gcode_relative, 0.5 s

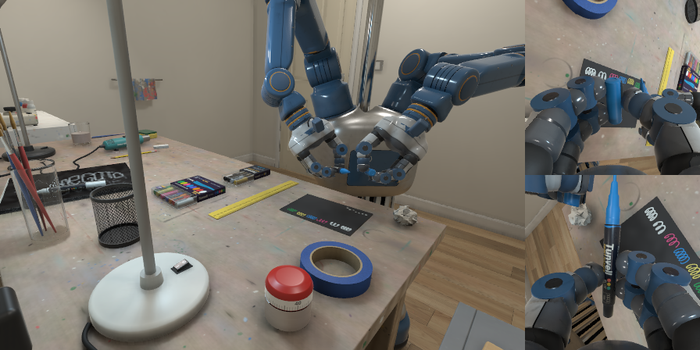R 481 -236 109, 31 56 -76, 25 -83 -51, 8, tips 0 -18 117, 16 12 117, -15 12 117. L 557 -169 129, 15 -64 -76, -30 -76 58, 11, tips 0 19 116, 15 -14 117, -15 -14 116. Camera 1102 -403 304, -94 2 -33, 2 100 2

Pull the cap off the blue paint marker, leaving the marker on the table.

T1 G91 G1 X66.0 Y-81.1 Z-15.0 A-14.8 B-5.9 C15.2 S0.0
T1 M100 (thumb) 0.0 -1.0 0.7
T1 M100 (index) -0.5 1.0 0.8
T1 M100 (middle) 0.0 1.0 1.1
T2 G91 G1 X-43.7 Y-17.9 Z-38.0 A24.4 B-8.2 C-14.3 S0.0
T2 M100 (thumb) 0.0 1.0 0.8
T2 M100 (index) 0.0 -1.0 0.6
T2 M100 (middle) 0.4 -1.0 0.5
